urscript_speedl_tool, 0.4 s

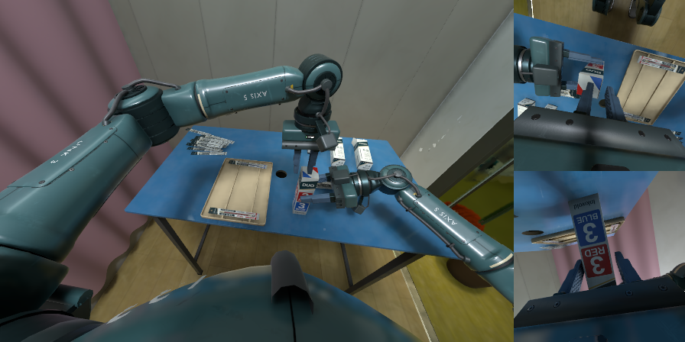R 136 378 312, -93 35 14, -15 0 -99, 56. L 117 297 316, 6 100 -2, -99 6 14, 22. Base. Camera 473, 0 70 72, 100 0 0

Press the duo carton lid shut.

speedl(in_tool([-0.008, 0.001, -0.123, 0.00, 0.00, 0.00]), a=5) # right
rq_move(126) # right
speedl(in_tool([0.016, 0.060, -0.098, 0.20, 0.00, 0.00]), a=5) # left
rq_move(204) # left
set_base([0.000, 0.000, 0.000])
